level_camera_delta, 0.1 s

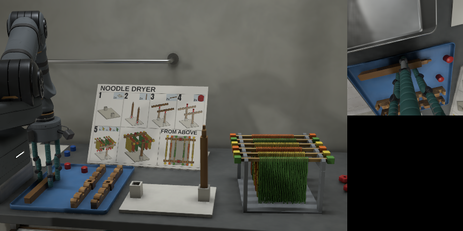R -409 559 1315, -1 100 0, -36 0 93, 46. Base. Camera 581, -1 26 97, 100 2 0

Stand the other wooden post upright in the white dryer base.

R500502500500500500460
